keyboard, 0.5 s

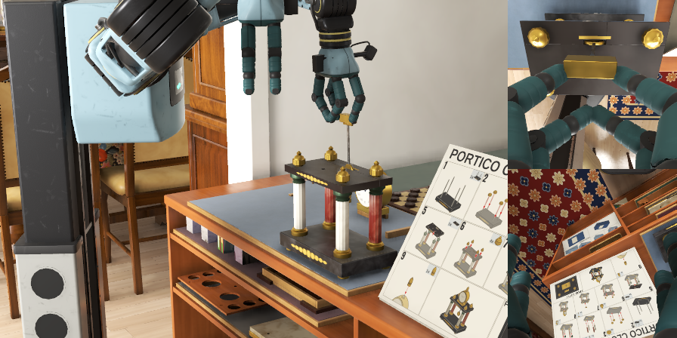R 8 179 1232, 0 100 0, 1 0 100, 112, tips 19 -66 131, 19 66 131, -19 66 131, -19 -66 131. L 153 307 1585, 4 100 2, 49 0 -87, 33, tips 18 23 130, 19 -26 131, -19 -4 125, -19 5 125. Base. Camera 603, -1 25 97, 100 2 0

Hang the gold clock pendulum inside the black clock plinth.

L> d1 f43 s2 x15
